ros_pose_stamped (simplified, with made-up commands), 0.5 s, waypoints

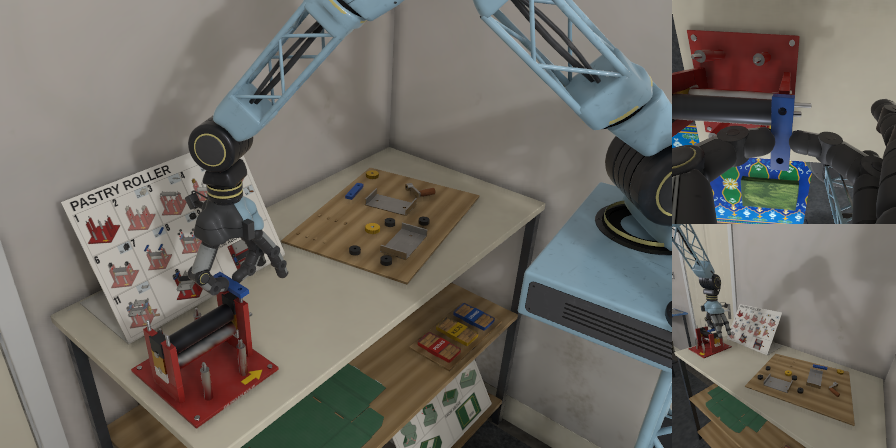R 649 379 1008, 0 5 -100, -11 -99 -5, 12, tips 0 -21 158, 30 95 176, 0 15 160, -30 97 176. Camera -66 1014 1707, 51 -68 -52, -80 -60 -1
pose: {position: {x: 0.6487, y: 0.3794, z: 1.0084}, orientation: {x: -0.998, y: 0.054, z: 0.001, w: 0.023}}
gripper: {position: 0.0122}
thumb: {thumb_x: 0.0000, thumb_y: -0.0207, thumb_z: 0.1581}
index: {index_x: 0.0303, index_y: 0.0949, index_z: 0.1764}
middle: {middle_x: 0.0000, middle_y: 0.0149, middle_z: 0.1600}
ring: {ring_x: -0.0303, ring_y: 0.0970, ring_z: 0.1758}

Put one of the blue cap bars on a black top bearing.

pose: {position: {x: 0.6490, y: 0.3793, z: 0.9978}, orientation: {x: -0.998, y: 0.054, z: 0.000, w: 0.023}}
gripper: {position: 0.0000}
thumb: {thumb_x: 0.0000, thumb_y: -0.0107, thumb_z: 0.1531}
index: {index_x: 0.0303, index_y: 0.0948, index_z: 0.1764}
middle: {middle_x: 0.0000, middle_y: -0.0012, middle_z: 0.1510}
ring: {ring_x: -0.0303, ring_y: 0.0966, ring_z: 0.1760}
